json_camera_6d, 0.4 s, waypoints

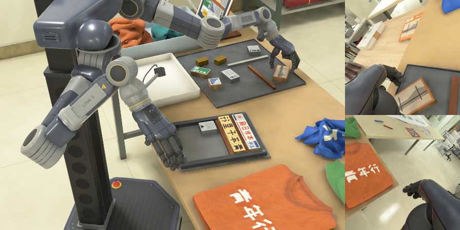R -23 95 1207, 4 80 60, 72 39 -57, 96, tips 15 -12 123, 21 106 124, 4 106 125, -13 107 122, -28 104 102. L 460 -200 1936, 4 80 60, -94 -18 30, 68, tips 15 -5 125, 24 -88 126, 7 -89 125, -10 -40 66, -21 -39 60. Base. Camera 1063, -4 -80 -60
{"right": {"position": [-0.023, 0.095, 1.207], "rotation": [0.692, -0.455, 0.560, 0.721, 0.394, -0.570], "gripper": 0.096, "thumb": [0.015, -0.012, 0.123], "index": [0.021, 0.106, 0.124], "middle": [0.004, 0.106, 0.125], "ring": [-0.013, 0.107, 0.122], "little": [-0.028, 0.104, 0.102]}, "left": {"position": [0.460, -0.200, 1.936], "rotation": [-0.345, 0.572, -0.744, -0.938, -0.177, 0.300], "gripper": 0.068, "thumb": [0.015, -0.005, 0.125], "index": [0.024, -0.088, 0.126], "middle": [0.007, -0.089, 0.125], "ring": [-0.010, -0.040, 0.066], "little": [-0.021, -0.039, 0.060]}, "base": [0.000, 0.000, 0.000]}

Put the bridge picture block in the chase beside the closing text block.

{"right": {"position": [-0.023, 0.095, 1.207], "rotation": [0.692, -0.455, 0.560, 0.721, 0.394, -0.571], "gripper": 0.096, "thumb": [0.015, -0.012, 0.123], "index": [0.021, 0.106, 0.124], "middle": [0.004, 0.106, 0.125], "ring": [-0.013, 0.107, 0.122], "little": [-0.028, 0.104, 0.102]}, "left": {"position": [0.461, -0.186, 1.947], "rotation": [-0.344, 0.571, -0.745, -0.938, -0.173, 0.301], "gripper": 0.068, "thumb": [0.015, -0.005, 0.125], "index": [0.024, -0.088, 0.126], "middle": [0.007, -0.089, 0.125], "ring": [-0.010, -0.040, 0.066], "little": [-0.021, -0.039, 0.059]}, "base": [0.000, 0.000, 0.000]}
